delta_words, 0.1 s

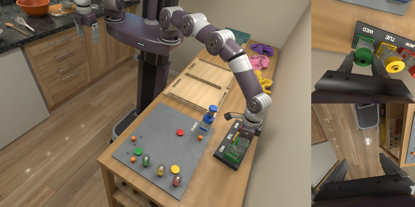R -293 445 898, 0 100 0, 85 0 -52, 94. L 446 646 461, 13 99 -8, 52 0 85, 51. Base. Camera 1641, 7 69 72, 99 -10 0

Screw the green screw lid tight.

R near 1 tipaway 0 L near 1 cw 23 close 5 B500500500
